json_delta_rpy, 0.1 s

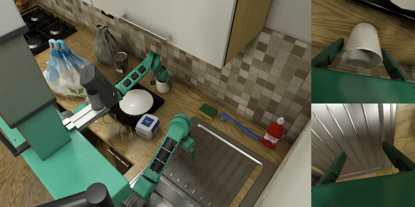R 474 -185 81, 14 0 -99, 0 100 0, 104. L 753 224 63, 32 2 -95, -7 100 0, 104. Base. Camera -60 -598 1236, 43 48 -76, 71 -71 -4

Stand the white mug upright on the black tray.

{"left": {"position": {"x": 0.0, "y": 0.0, "z": 0.4}, "grip": 0.62}}
